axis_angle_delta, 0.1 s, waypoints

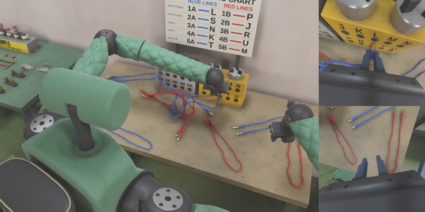R 677 -333 177, 32 27 -91, 65 -76 0, 27. L 870 38 118, 60 16 -78, 26 -97 0, 12. Base. Camera -256 -527 1076, 58 49 -65, 62 -78 -3

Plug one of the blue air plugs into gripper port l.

right position: 0.0 0.0 0.0; rotation: -0.16 0.46 -0.87 0.9
left position: 0.4 0.1 -0.2; rotation: -0.99 -0.07 0.10 0.3; gripper: 0.0
base: 0.0 0.0 0.0
